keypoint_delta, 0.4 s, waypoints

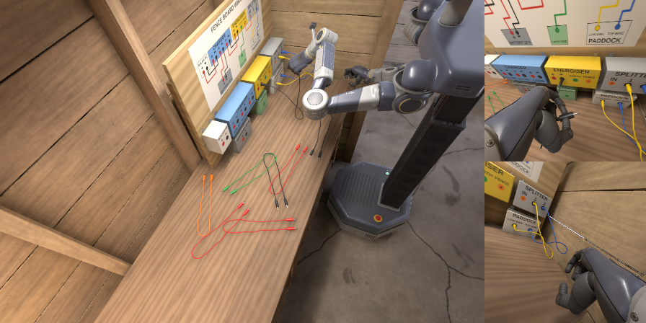R 438 966 1174, -43 85 31, -37 -48 80, 11, tips 17 29 106, 18 65 108, 6 43 74, -10 40 66, -21 39 60. L 148 777 1083, 6 89 45, 99 -11 8, 1, tips 18 -34 107, 20 -56 108, 7 -45 63, -10 -43 56, -22 -42 51. Base. Camera 1047, -13 81 58, 99 16 0

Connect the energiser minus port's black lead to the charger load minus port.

R500500500498498503501502496t499500500i500500500m500500499r500500500l500500500 L449512421458496510472498497t502490495i501510494m500500500r500500500l500500500 B500500500
